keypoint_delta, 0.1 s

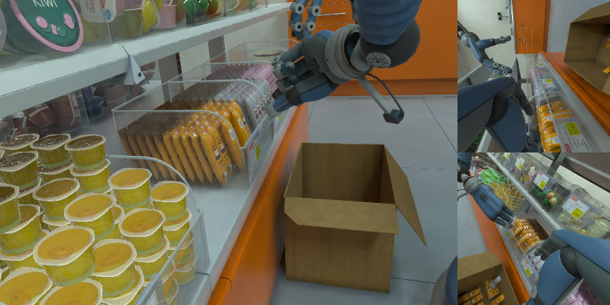R 287 101 1092, 0 100 0, -95 0 -31, 154, tips 26 -17 196, 37 167 198, 7 168 200, -22 168 194. L 75 216 796, -78 51 36, -32 17 -93, 25, tips 29 -40 176, 30 -111 178, 11 -70 120, -18 -64 106. Camera 395, -4 38 92, 100 9 0

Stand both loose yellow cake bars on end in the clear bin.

R500500500500500500500500501t500500500i500500500m500500500r500500500 L535480484500501500499501500t500500500i499501500m500500500r500500501
